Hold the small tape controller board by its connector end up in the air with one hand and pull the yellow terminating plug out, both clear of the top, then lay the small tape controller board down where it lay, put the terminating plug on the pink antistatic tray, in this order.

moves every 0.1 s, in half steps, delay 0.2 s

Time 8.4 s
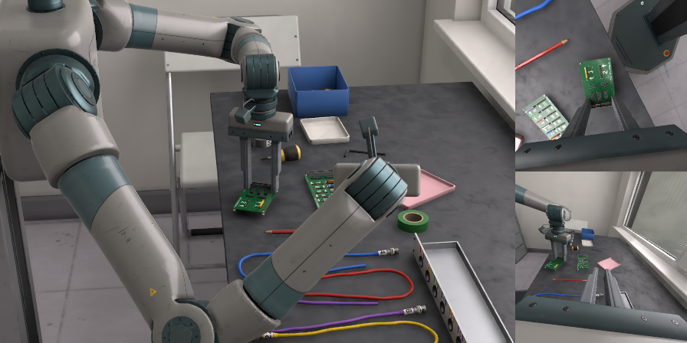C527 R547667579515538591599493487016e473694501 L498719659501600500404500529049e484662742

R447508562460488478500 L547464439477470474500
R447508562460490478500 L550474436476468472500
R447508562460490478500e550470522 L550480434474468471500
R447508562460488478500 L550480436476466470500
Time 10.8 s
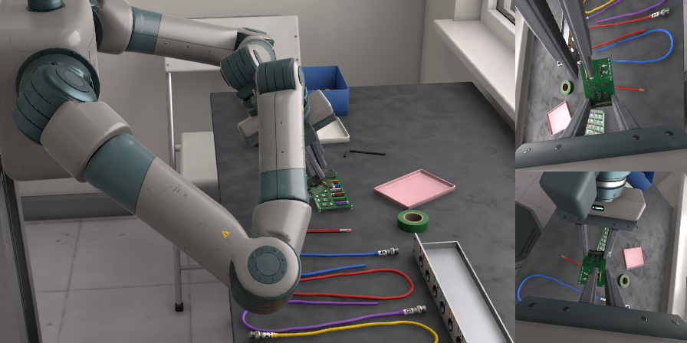C527 R525687617527584546587458526016e498681520 L522703631548585478413542473049e491666728

hold
R503512503
R510524502
R514532503
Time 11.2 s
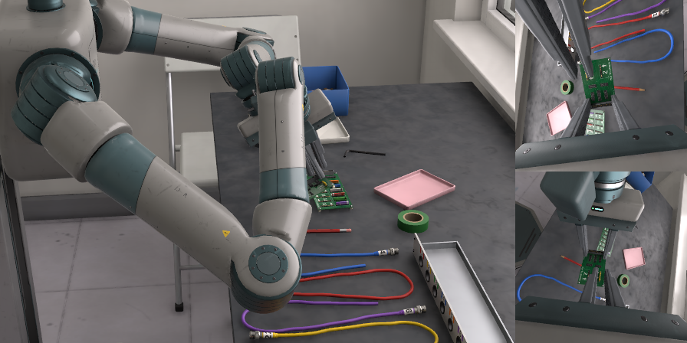C527 R525686617527584546587458526016e498681520 L522703631548585478413542473049e491666728

R512528501
R510522500
R506516499
R504510501
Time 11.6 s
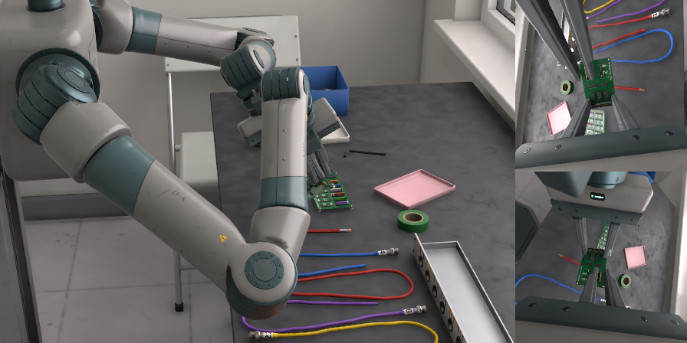C527 R527691618527584546587458527016e497683519 L522703631548585478413542473049e491666728

hold
hold
hold
R498498501498500500484
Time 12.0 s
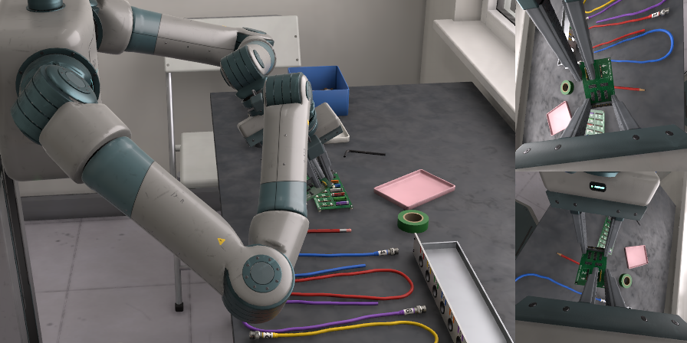C527 R528693618527584546587458526016e495684519 L522703631548585478413542473049e491666728

hold
hold
R498498500500500500500
hold
hold
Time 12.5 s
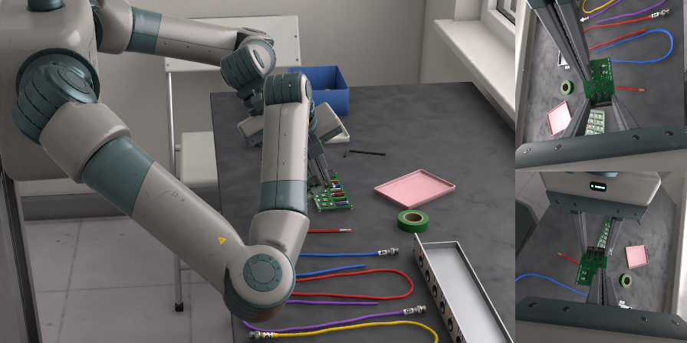C527 R528693618527585546587458527001e496684519 L522703631548585478413542473049e491666728

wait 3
R498494501
R495492503
R493488504
R490484506
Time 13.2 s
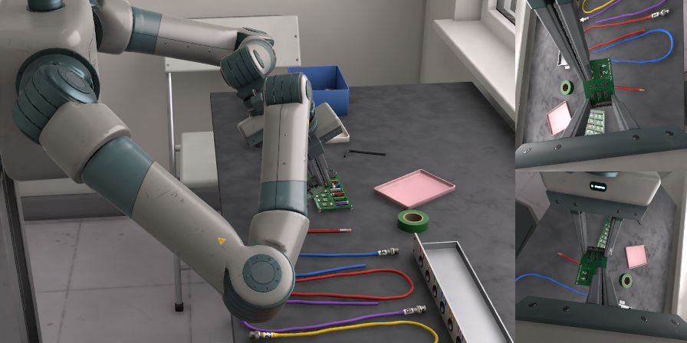C527 R528693618527585546587458527001e496684519 L522703630548585478413542473049e491666728

R488480506
R486476507
R483468504
R479462501
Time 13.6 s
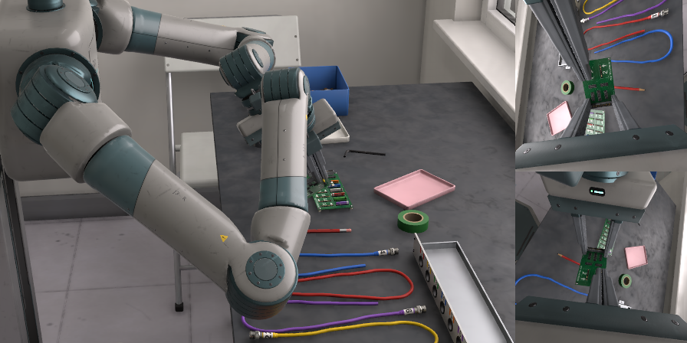C527 R527691618527585546587458527001e497683520 L522703631548585477413542473049e491666728

R478458497
R481458492
R488470491
hold
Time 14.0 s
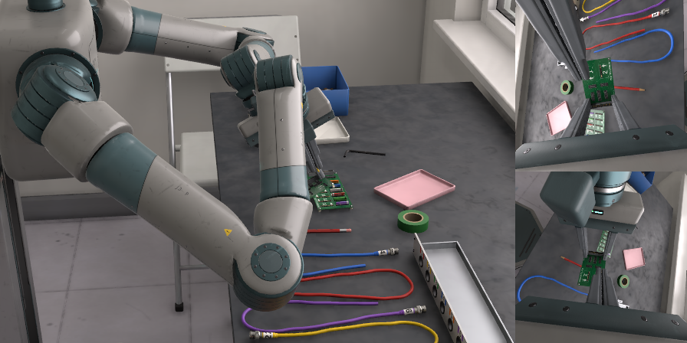C527 R524685618527585546587458527001e499681521 L522703631548585478413542473049e491666728

hold
hold
hold
R532482479 L487502513505506505500
R564468462501502502500 L475508527510514511500
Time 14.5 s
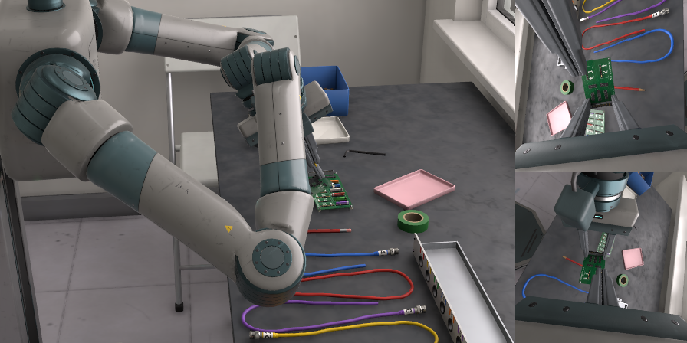C527 R523682617527585546587458527001e500678521 L522703631548585478413542473049e491666728

R598476476506508508500 L463512543516522518500
R608502513513516513500 L455516553519526523500
R604530557516522518500 L452516559521528525500
R596546584518524521500 L449516562522528528500
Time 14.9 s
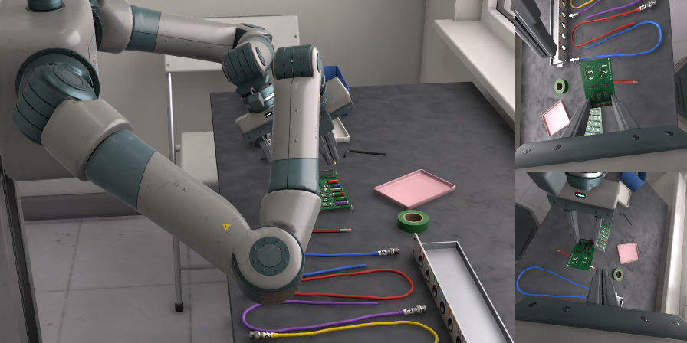C527 R534679613526584547588460524001e500675518 L518705635541589479409538483049e490664731

R588554598518524521500 L449516562522530528500
R586558600518526521500 L447516562522530528500
R585558602520526521500 L447516562523530526500
R585558602520526521500 L447516562523530526500
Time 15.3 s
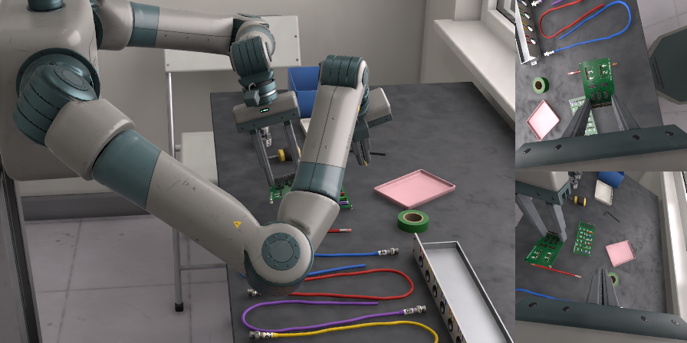C527 R550686626521583552595470509001e503680528 L510708645524596485403525502049e489660737

R585558602520526521500 L449522562523530526500
R585558602520526521500 L453528559523528526500
R585558602520526521500 L465542545516520518500
R584556599518526521500 L477552530511512513500
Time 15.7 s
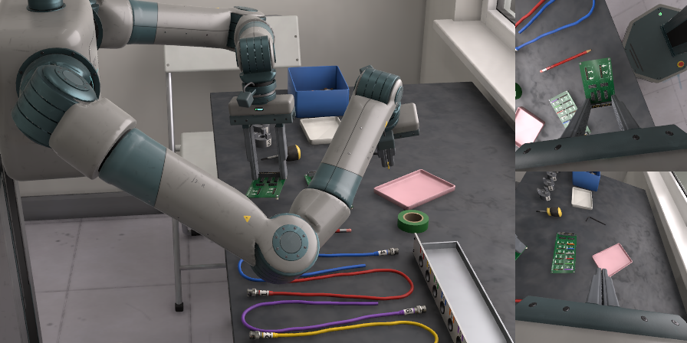C527 R564696642518579558598483493001e506685544 L502711655508600495403509521049e487657741

R576550589516524518500 L487552513
R562540576513522513500 L493544504
R540526550510514509500 L498530501
R518512527505508503500 L498520500
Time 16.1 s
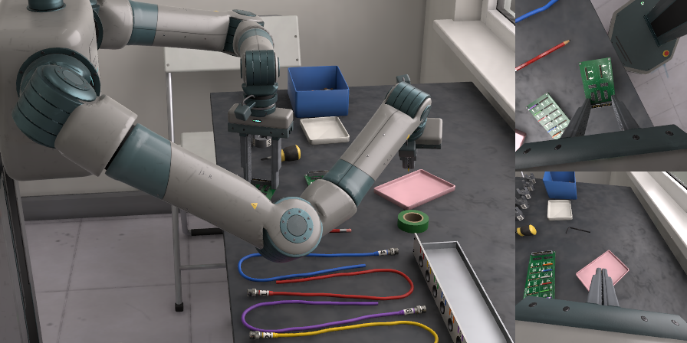C527 R578705658516576563598497479001e508686561 L498719660500600501404500529049e485659742

hold
L499504498
hold
hold
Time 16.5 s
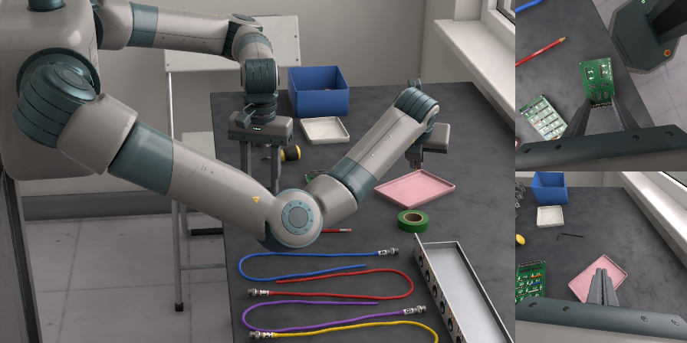C527 R582708663517574565597500474001e508686568 L498723660500600501404500529049e484662742

hold
L498498500
hold
R499498498
hold
hold
R499498498 L498498500500502500514
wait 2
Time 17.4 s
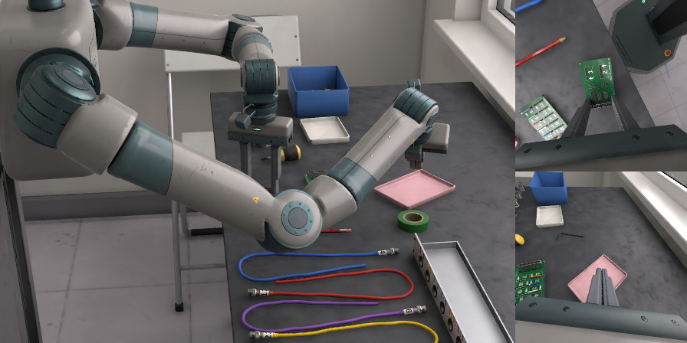C527 R582708663518574565597500474001e508686568 L498723660500600501404500529049e484662742

hold
hold
hold
L498484500
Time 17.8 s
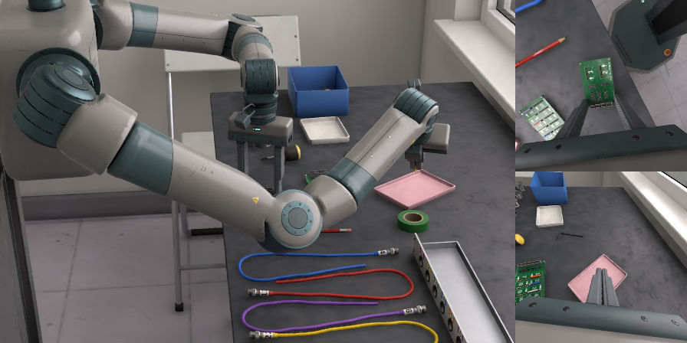C527 R582708662518574565597500474001e508686568 L498723660500600501404500529063e484662742

L498458500
L499430504495496497500
L501414513487492493500
R498508500 L506416526476488486500
R497526503 L506430534469484485500
